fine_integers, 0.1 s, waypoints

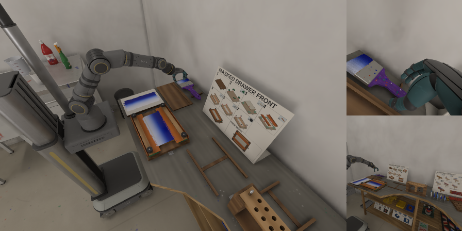R 649 6 137, 19 12 -97, 98 -8 18, 46, tips 13 10 104, 18 69 105, 3 68 105. Base. Camera 225 -791 703, 29 65 -71, 89 -45 -5
64884,623,13692,22597,20990,3453,4606,1286,991,10433,1761,6876,10538,298,6839,10509,0,0,0

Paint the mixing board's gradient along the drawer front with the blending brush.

done
